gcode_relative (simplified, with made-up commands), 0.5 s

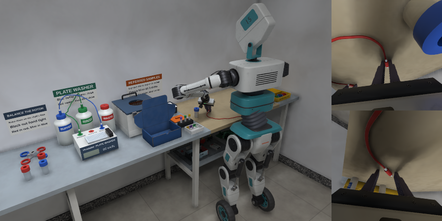R 381 -272 18, 47 -53 -70, 75 67 0, 54. L 436 96 18, 40 -45 -80, 75 66 0, 14. Base. Camera -1161 1104 857, 85 -32 -41, -37 -93 -4

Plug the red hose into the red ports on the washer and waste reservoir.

T1 G91 G1 X-4.5 Y4.5 Z35.6
T2 G91 G1 X0.0 Y0.0 Z0.0 A0.0 B0.0 C0.0 S0.0
